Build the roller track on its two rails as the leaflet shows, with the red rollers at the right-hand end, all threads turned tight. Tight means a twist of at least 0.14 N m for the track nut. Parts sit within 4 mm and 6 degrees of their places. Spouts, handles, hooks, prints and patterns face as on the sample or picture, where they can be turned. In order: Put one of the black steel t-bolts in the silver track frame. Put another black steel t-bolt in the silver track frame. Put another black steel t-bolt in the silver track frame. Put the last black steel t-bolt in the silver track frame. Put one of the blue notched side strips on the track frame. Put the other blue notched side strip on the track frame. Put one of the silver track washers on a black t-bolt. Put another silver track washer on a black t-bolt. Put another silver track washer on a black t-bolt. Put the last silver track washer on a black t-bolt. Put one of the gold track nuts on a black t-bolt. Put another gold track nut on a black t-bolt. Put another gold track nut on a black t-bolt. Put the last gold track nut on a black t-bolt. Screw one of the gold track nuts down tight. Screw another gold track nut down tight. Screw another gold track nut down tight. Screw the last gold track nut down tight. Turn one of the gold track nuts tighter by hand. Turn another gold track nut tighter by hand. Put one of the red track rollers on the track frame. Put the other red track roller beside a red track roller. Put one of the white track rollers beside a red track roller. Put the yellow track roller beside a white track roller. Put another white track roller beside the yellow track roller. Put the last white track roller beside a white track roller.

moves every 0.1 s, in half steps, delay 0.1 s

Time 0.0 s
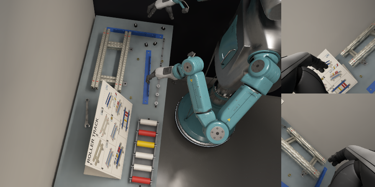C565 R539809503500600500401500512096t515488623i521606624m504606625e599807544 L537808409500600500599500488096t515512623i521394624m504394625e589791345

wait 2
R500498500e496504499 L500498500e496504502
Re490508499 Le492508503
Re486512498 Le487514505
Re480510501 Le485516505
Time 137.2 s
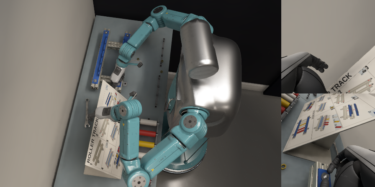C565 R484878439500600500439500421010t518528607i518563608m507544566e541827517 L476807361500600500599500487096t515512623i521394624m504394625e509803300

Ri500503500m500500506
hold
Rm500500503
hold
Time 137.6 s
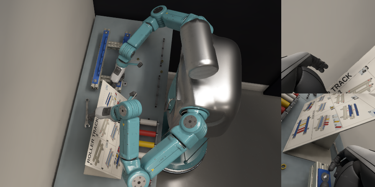C565 R484878439500600500439500421016t517525607i517569608m507543573e541827517 L476807361500600500599500487096t515512623i521394624m504394625e509803300

hold
R504476507t500501500i500499500
R511452518500502500500t500504499i500497499m500500498
R524446547500508500500t500501500i500499500m499500500
R540458578501514499500t500503499i500498499m500500499
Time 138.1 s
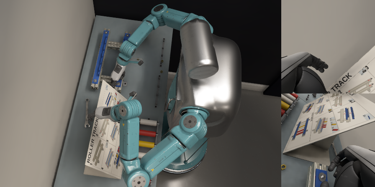C565 R485873441500600500439499421014t517526607i517568608m507543574e542824519 L476807361500600500599500487096t515512623i521394624m504394625e509803300

R550482599501518499500t501500500i500499500m500500501
R555506606500518500500
R556524607499518499500t500502499i500497499m500500497
R558532605499518499500t499500500i500500501m500500501
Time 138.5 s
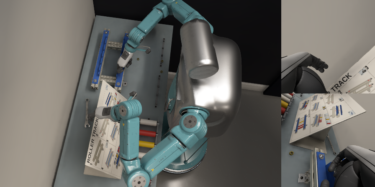C565 R495869460500600500430500429012t518528606i517566607m506543574e558816533 L476807361500600500599500487096t515512623i521394624m504394625e509803300

R553538604500518500500m500500501
R553544601501516499500t500499501i500501501
R549552594501516499500
R541556582500514500500
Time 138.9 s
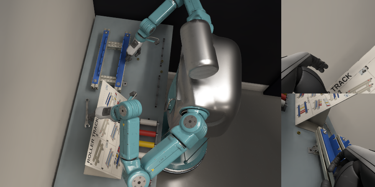C565 R506877483500600500421500438011t517528606i517566608m506543574e577803541 L476807361500600500599500487096t515512623i521394624m504394625e509803300

R530554558500510500500
R518544536500506500500
R509526517
hold
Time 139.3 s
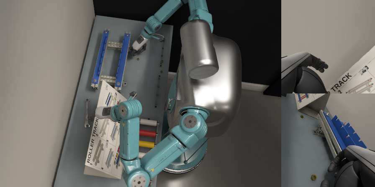C565 R513887496500600499417500445012t517528607i518566608m506543574e582799542 L476807361500600500599500487096t515512623i521394624m504394625e509803300

hold
hold
R498510490501518499500
R497520483501536499500
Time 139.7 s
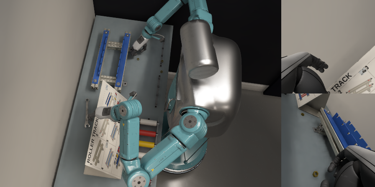C565 R513889497500600500416500446012t517528607i518566608m506543574e583799542 L476807361500600500599500487096t515512623i521394624m504394625e509803300

R495524482500542500500
R495524485501542501500
R495526487501530501500
R497526494
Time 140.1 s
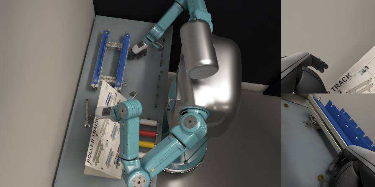C565 R513894493501600500404501473012t517528607i518566608m506543574e583806540 L476807361500600500599500487096t515512623i521394624m504394625e509803300

R499526499
R500526500
R501518499
hold
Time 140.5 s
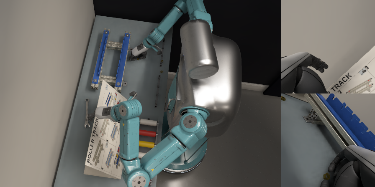C565 R512899492500600500403500475011t517528606i518565607m506543574e582812538 L476807361500600500599500487096t515512623i521394624m504394625e509803300

hold
Rt500504500i500497501
Rt500505500i500496501
Ri500496501
Ri500496501
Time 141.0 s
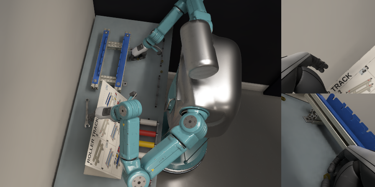C565 R512899492500600500403500475007t517531606i518563607m506543574e582812538 L476807361500600500599500487096t515512623i521394624m504394625e509803300

Ri500496500
Rt500502500i500496500
Rt500502500i500496501
Rt501499500i500500501
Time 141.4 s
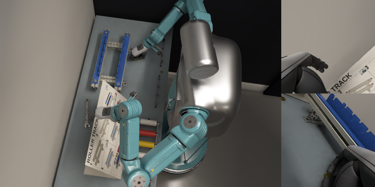C565 R512899492500600500403500475003t517533606i518559607m506543574e582812538 L476807361500600500599500487096t515512623i521394624m504394625e509803300

Rt501501499i500499499m500500499
Rt501503498i501497498m500500497
Rt501504498i501496498
R501502501t500505498i501495499m500500497
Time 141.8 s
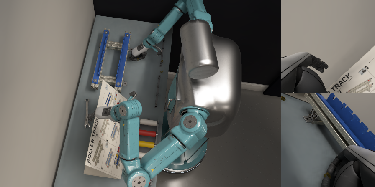C565 R512899492500600500403500475002t518534605i519559606m506543572e582812538 L476807361500600500599500487096t515512623i521394624m504394625e509803300

R501496501m500500497
R501490501m500500497
R500478500i500495498m500500497
R497456503t501505498m500500497
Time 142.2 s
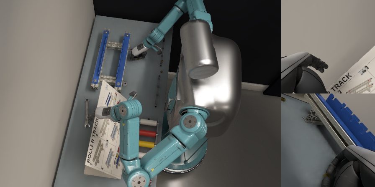C565 R512898492500600500403500475002t517534606i519558608m507543568e583811539 L476807361500600500599500487096t515512623i521394624m504394625e509803300

R492432506
R482408513500496500500m500500497
R468396525500494500500
R446402543500490500500
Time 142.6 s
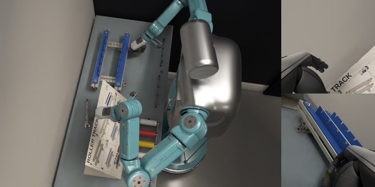C565 R509882494500600501404500473002t518534606i518558608m507544565e583802541 L476807361500600500599500487096t515512623i521394624m504394625e509803300

R427420558499486499500m500501498
R412442568499482499500
R404462574500480500500
R401484577500480500500
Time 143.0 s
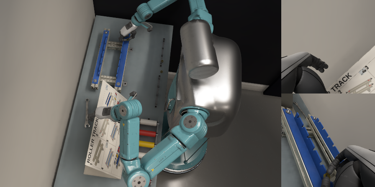C565 R493866507501600501407501463002t518534606i518558608m507544563e580797542 L476807361500600500599500487096t515512623i521394624m504394625e509803300

R399502576500480500500
R404514574500482500500
R415522568501484501500
R435524552501486501500
